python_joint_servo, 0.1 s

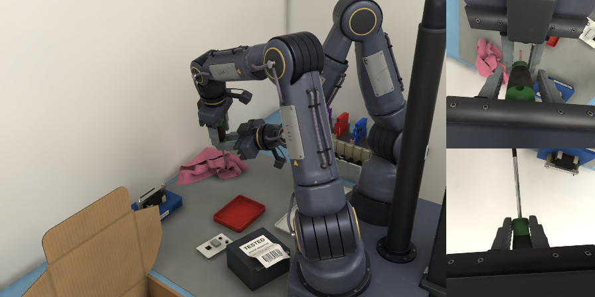R joints -55 35 -20 132 -136 52 141, 478 -29 235, 93 7 -35, -17 95 -26, 26. L joints -55 38 -39 86 18 61 24, 480 -20 266, 9 -25 -96, -17 95 -26, 52. Torso joints 579. Base. Camera -246 932 939, 52 -68 -52, -81 -58 -5
right.servo_j([-0.962, 0.614, -0.350, 2.312, -2.376, 0.900, 2.467])
right.gripper.move(0.026)
left.servo_j([-0.960, 0.668, -0.685, 1.496, 0.319, 1.072, 0.415])
left.gripper.move(0.052)
torso.move(0.579)
base.move(0.000, 0.000, 0.000)

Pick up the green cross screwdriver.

right.gripper.move(0.000)
left.servo_j([-0.960, 0.669, -0.684, 1.494, 0.319, 1.074, 0.416])
left.gripper.move(0.012)
